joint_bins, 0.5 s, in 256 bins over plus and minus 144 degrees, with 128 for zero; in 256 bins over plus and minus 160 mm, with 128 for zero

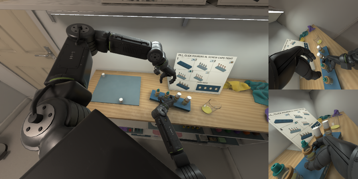R joints 18 -3 -52 79 -51 -60 147, 561 66 908, 73 51 -45, 57 -82 0, 48, tips 13 9 104, 20 69 105, 5 69 106, -8 34 55, -18 33 50. L joints 103 48 -108 109 92 -43 7, 513 104 1092, 0 0 -100, -58 81 0, 40, tips 13 -13 105, 20 -65 105, 6 -66 105, -9 -34 55, -18 -33 50. Torso joints 818. Base. Head 36 52. Camera 114 46 1481, 50 36 -79, 59 -81 0

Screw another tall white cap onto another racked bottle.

128 128 128 128 128 128 128 153 128 128 128 128 128 128 128 129 127 128 128 128 128 128 128 121 129 134 129 127 128 128 129 128 128 128 128 128 128 128 128 128 128 128 128 128 128 128 128 128 128 128 128 128
